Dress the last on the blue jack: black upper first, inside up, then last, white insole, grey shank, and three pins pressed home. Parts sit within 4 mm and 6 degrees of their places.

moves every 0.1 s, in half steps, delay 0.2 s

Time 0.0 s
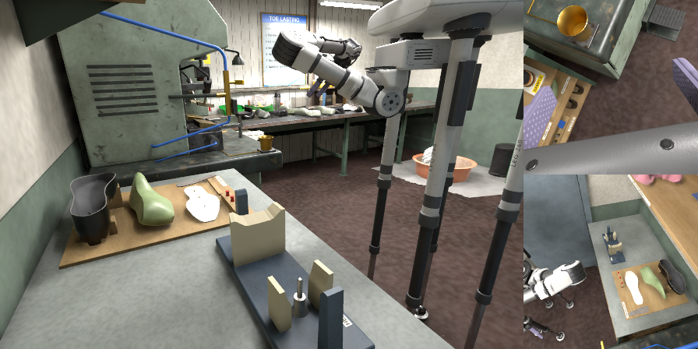C519 R559521564443577528552507585110e524478488

hold
B501502500
B503505500
B505511500
B508517500
B510522500
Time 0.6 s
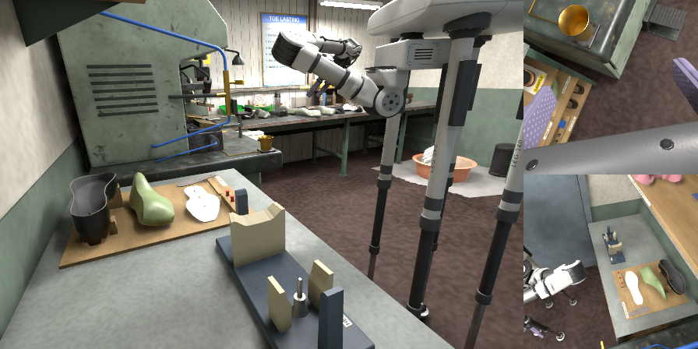C519 R558521563443577528552507585110e524478487

B512527500
B514531500
B517534500
B518537500
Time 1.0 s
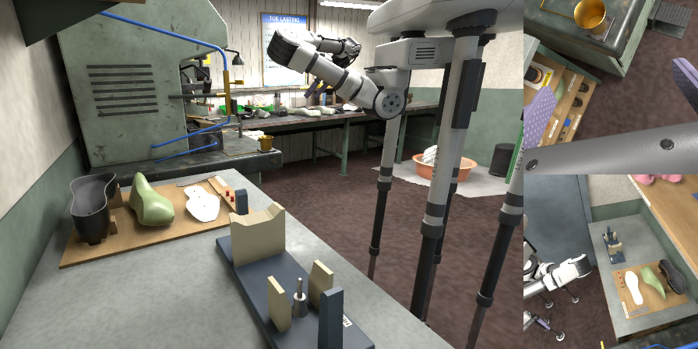C519 R554521552443577528552507585110e520478478

B519540500
B519542500
B520542500
B520542500
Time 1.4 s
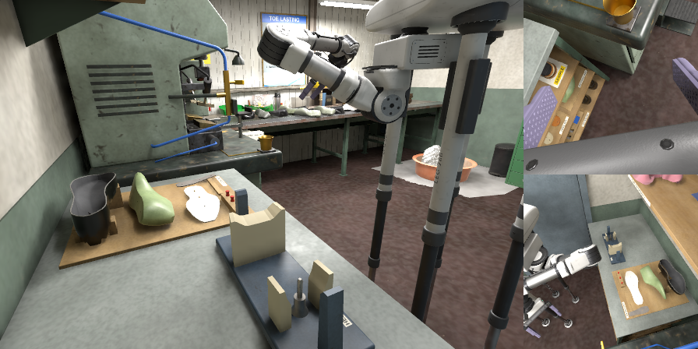C519 R546521535443577528552507585110e513478462

B520542500
B519540500
B518538501
B516535501
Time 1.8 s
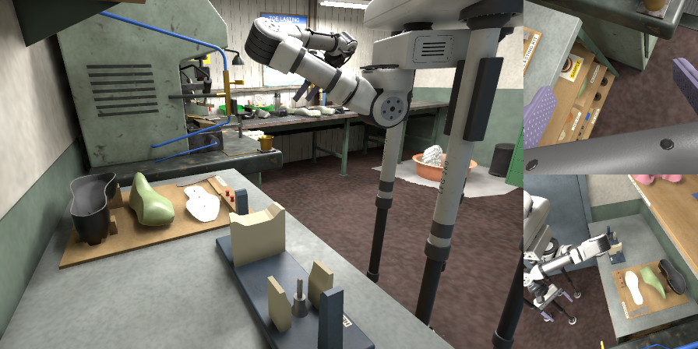C519 R538521517443577528552507585110e505478443

B515532500
B513528500
B511523500
B508518500
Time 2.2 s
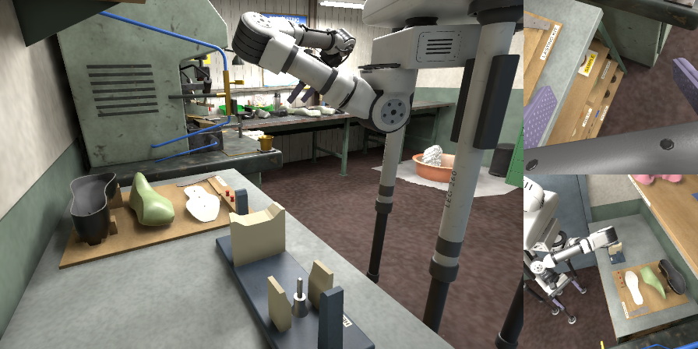C519 R532521501443577528552507585110e498478427

B506513500
B504507500
hold
hold
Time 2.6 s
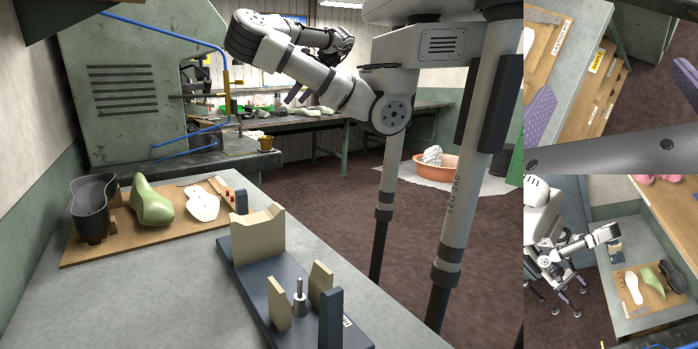C519 R529521494443577528552507585110e494478419

hold
hold
hold
hold
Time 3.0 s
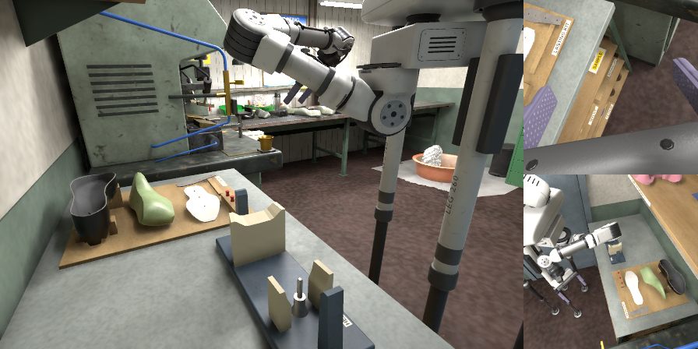C519 R529521494443577528552507585110e494478418

hold
B502501500
B510502500
B519504500
B520505500
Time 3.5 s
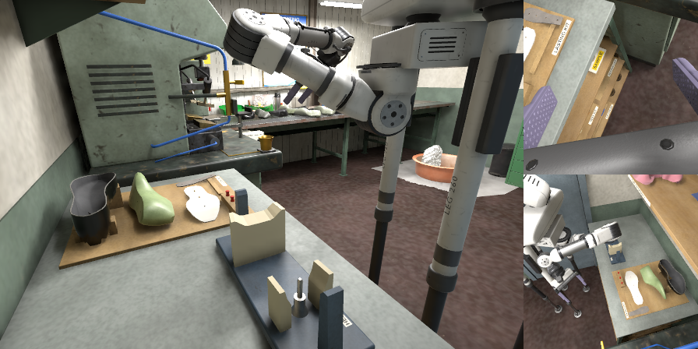C519 R528521494442577528552507585110e494478418

hold
hold
hold
hold
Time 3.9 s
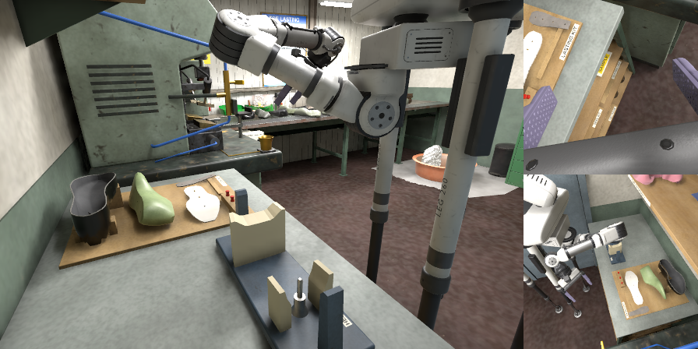C519 R520522492443577528552507585110e487478416

hold
hold
hold
hold
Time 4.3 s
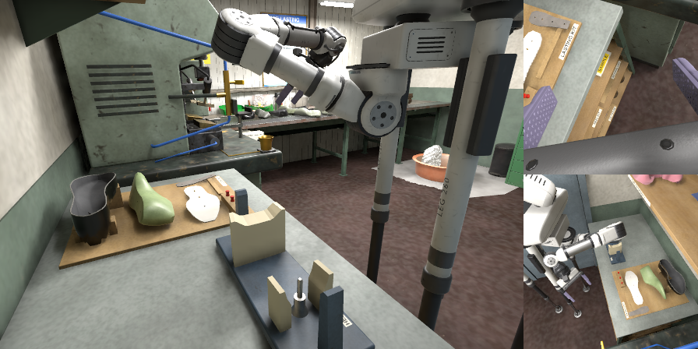C519 R522521492443577528552507585110e488478416

R496500501500498498500
R490498506501494494500
R481496510502488490500
R470494513506484485500
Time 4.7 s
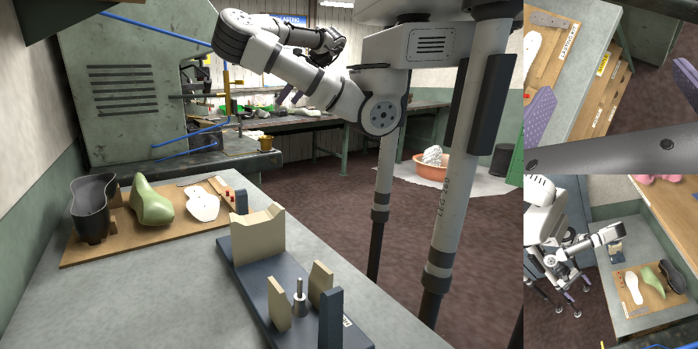C519 R522521492443577528551507586110e488478416

R459492517507478479500e494512480
R446490520508472475500e495512478
R431488521510466474500e493518476
R415490521513460470500e490524473
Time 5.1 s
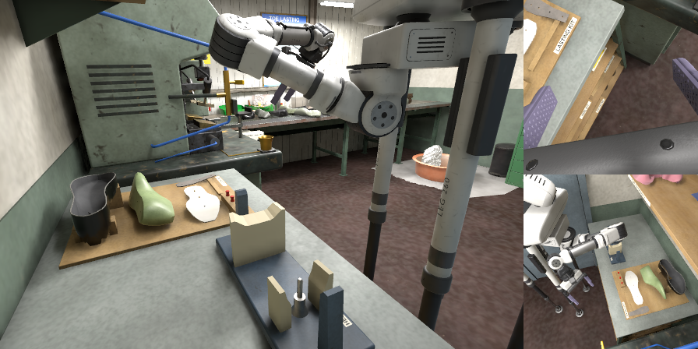C519 R516520495449582524541499591110e486480414

R398492515516456467500e489530469
R385496508517452465500e490530465
R369500498519446463500e493532461
R355504486521444464500e493534459
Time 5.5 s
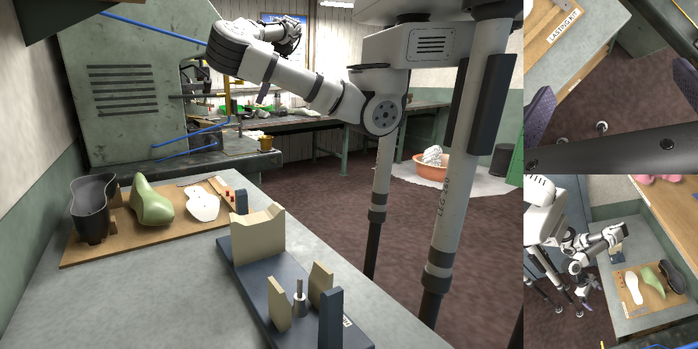C519 R498517500462590519511483598110e484485408

R343512471521440464500e494538457
R333520452522436466500e496538456
R329528432522434466500e499540454
R330536412524434469500e501538453
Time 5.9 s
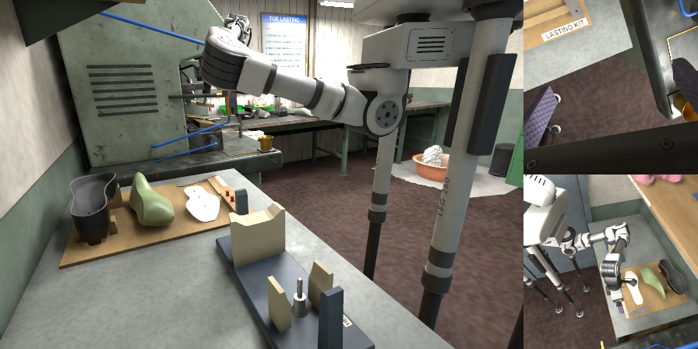C519 R467518497480596521464473589110e483493400

R334546393523434473500e503538453
R344554377521434474500e507538454
R356560363520434476500e506538458
R373564352517436479500e508538459
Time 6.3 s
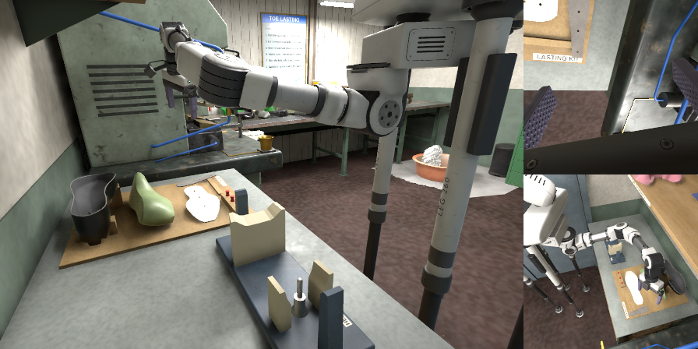C519 R431525479491595531421474555110e483501390

R391566346516440483500e507534461
R409566347514442485500e508530465
R427564351511446486500e512526466
R445558361511454488500e511524472
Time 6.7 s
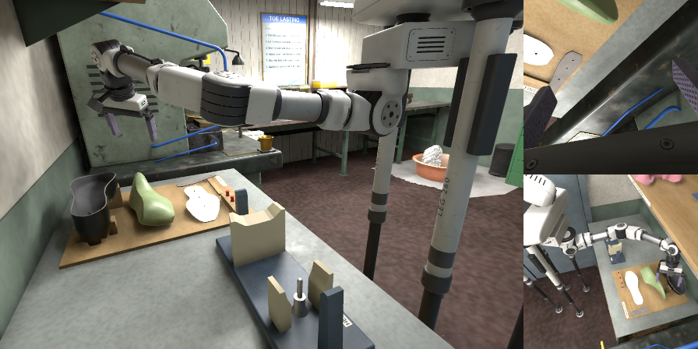C519 R402538448490591540402485509110e484509382

R459554377508460492500e510524474
R472546395506466493500e509518478
R481536415503472495500
R488526438503480497500
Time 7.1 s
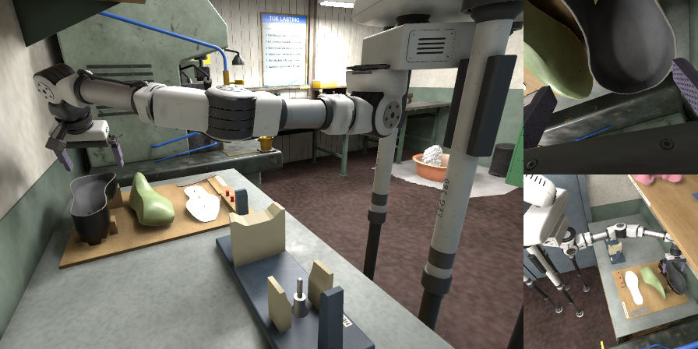C519 R389551418484589543404495473110e486515376

R492516463500488498500
R496508483
hold
hold
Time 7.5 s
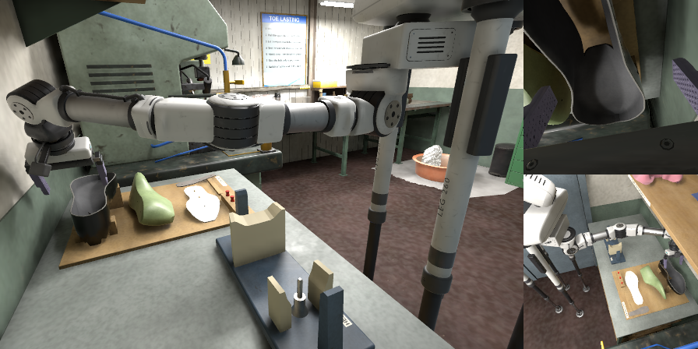C519 R386557403480588543409499458110e487517373

R511510513500500500490
R519522523
R516534528502500500500
R506542528
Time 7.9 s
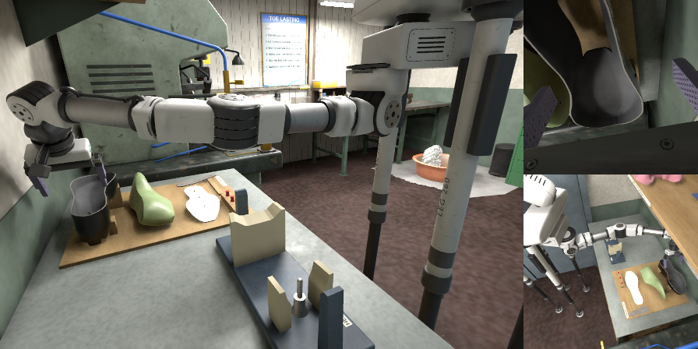C519 R387558404480588542409499458110e488518372

R496544526e499516506
R493538521
R494530515
R496524509
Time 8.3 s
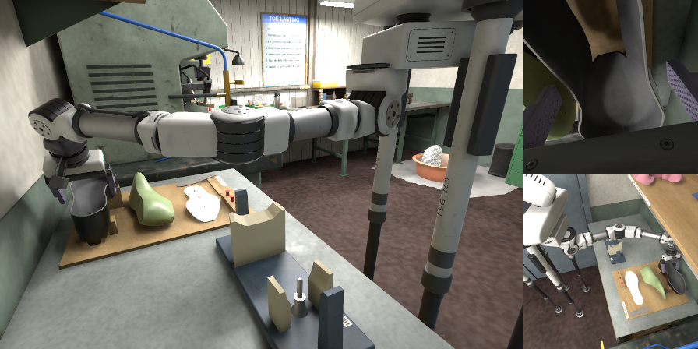C519 R389567410480588543409499458100e489523370

R497512505
hold
hold
R500500500500500500460
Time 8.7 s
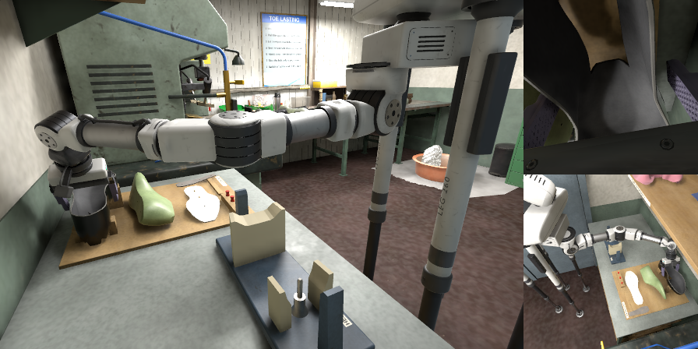C519 R388572412480588543409500458100e488525372

R500500500500500500460
R500500500500500500460
R500500500500500500460
R500500500500500500460
R502500500500500500490
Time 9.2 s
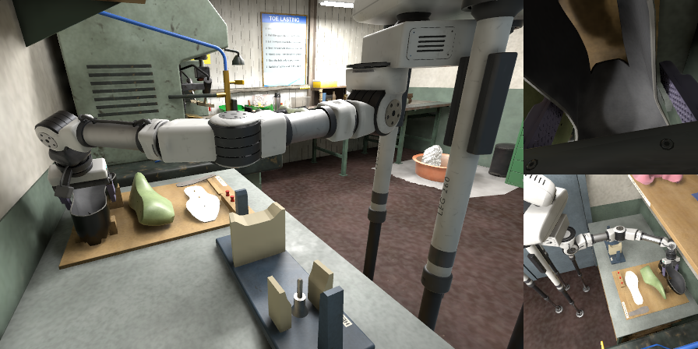C519 R388572412479588543409499458081e488525372

R502500500500500500490
R500500500500500500490
hold
hold
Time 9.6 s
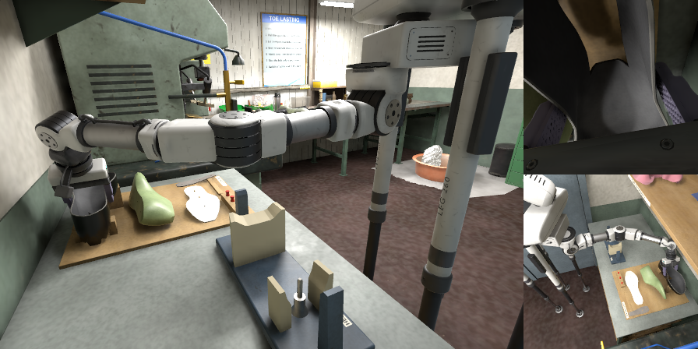C519 R387572412479588543409499458077e488525372

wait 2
R500480500
R500458500
R500440500
R504432499
R524434487e515464473
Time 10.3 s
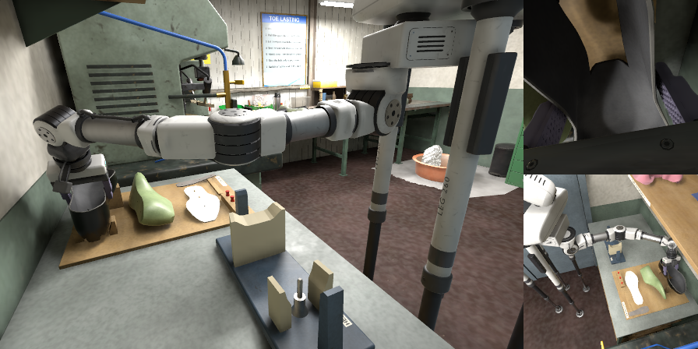C519 R387568412479588543409499458077e488523372

R548438472e536466443
R570446457e553476422
R583454452e565486417
R591460448e575490417
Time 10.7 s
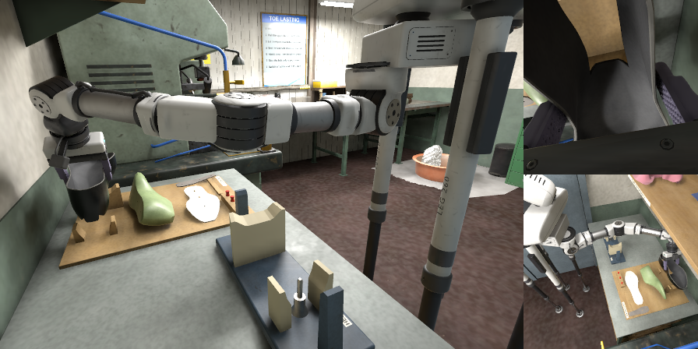C519 R393554409479588542409499458077e492516366

R595468447e578492424
R595472447e585496430
R595472447e587496436
R595474445e590496443
